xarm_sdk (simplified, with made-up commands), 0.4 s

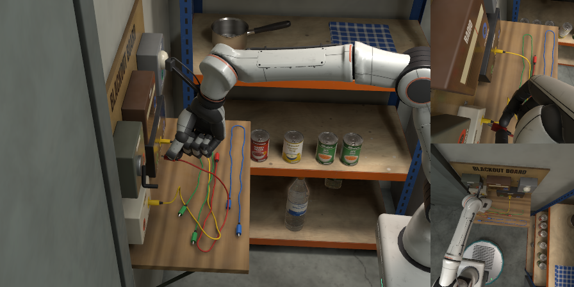R 734 -7 216, 44 55 -71, -9 -76 -65, 0, tips 24 51 154, 26 79 157, 9 63 90, -14 60 80, -31 59 72. Base. Camera 492 1005 1160, 10 -75 -65, -99 -14 1
arm.set_servo_cartesian([733.7, -7.0, 215.7, -137.7, -16.4, -20.9])
arm.set_gripper_position(0)
arm.move_thumb(24.0, 51.3, 153.9)
arm.move_index(26.3, 79.1, 156.6)
arm.move_middle(9.5, 63.3, 89.6)
arm.move_ring(-14.3, 60.0, 79.8)
arm.move_little(-31.0, 59.1, 72.0)
base.move(0.0, 0.0, 0.0)

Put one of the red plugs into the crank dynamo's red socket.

arm.set_servo_cartesian([746.5, 18.5, 228.2, -131.7, -18.7, -15.7])
arm.move_thumb(25.3, 56.9, 151.7)
arm.move_index(26.9, 74.7, 154.1)
arm.move_middle(9.5, 63.3, 89.5)
arm.move_ring(-14.2, 59.6, 80.2)
arm.move_little(-30.2, 58.7, 72.3)
base.move(0.2, 0.1, 0.0)
